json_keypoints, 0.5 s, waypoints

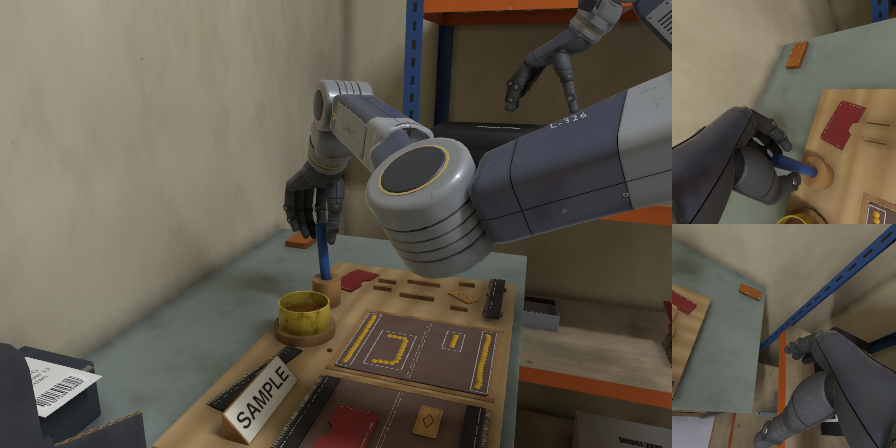R 494 -328 1151, 0 0 -100, 100 0 0, 96, tips 15 -12 123, 21 106 124, 4 106 125, -13 107 122, -28 104 102. L 679 67 964, -4 -1 -100, -91 41 3, 27, tips 15 -26 124, 21 -68 125, 4 -68 125, -12 -63 122, -29 -66 110. Base. Camera 130 679 1229, 62 -73 -29, -76 -65 0
{"right": {"points": [494.1, -327.9, 1270.8, 435.8, -327.7, 1150.9, 551.8, -327.6, 1150.7], "thumb": [14.9, -12.0, 123.1], "index": [21.1, 105.6, 124.2], "middle": [3.9, 106.3, 125.3], "ring": [-12.5, 106.7, 121.6], "little": [-28.1, 104.3, 102.2]}, "left": {"points": [683.4, 67.9, 1083.8, 657.6, 76.5, 964.5, 700.5, 57.0, 963.2], "thumb": [15.4, -26.0, 124.5], "index": [20.9, -68.0, 125.4], "middle": [3.6, -68.2, 125.4], "ring": [-12.4, -62.9, 121.8], "little": [-28.6, -66.4, 109.7]}, "base": [0.0, 0.0, 0.000]}

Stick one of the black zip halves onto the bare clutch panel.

{"right": {"points": [493.7, -327.9, 1270.9, 435.5, -327.7, 1150.9, 551.5, -327.7, 1150.8]}, "left": {"points": [678.7, 66.4, 1130.3, 651.8, 78.6, 1010.5, 704.8, 54.5, 1010.2], "thumb": [15.6, -20.4, 123.9], "index": [20.9, -73.5, 125.4], "middle": [3.6, -73.4, 124.9], "ring": [-12.4, -74.0, 121.7], "little": [-27.6, -75.5, 109.7]}}
